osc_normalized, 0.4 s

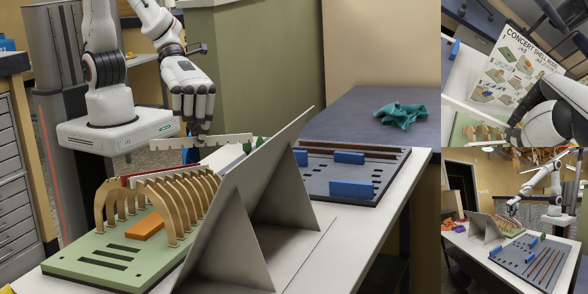R 590 -154 195, 3 -15 -99, 95 -29 7, 0, tips 21 55 176, 23 77 178, 9 64 89, -15 60 80, -31 59 73. Base. Camera 1502 -1082 575, -64 70 -31, 76 65 -10

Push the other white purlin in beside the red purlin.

[-0.066, -0.227, 0.042, -0.025, 0.003, 0.152, 0.99, 0.000, 0.000, 0.000, 0.000, 0.000, 0.000, 0.000, 0.000, 0.000, 0.000, 0.000, 0.000, 0.000, 0.000, 0.000, 0.000, 0.000, 0.000]
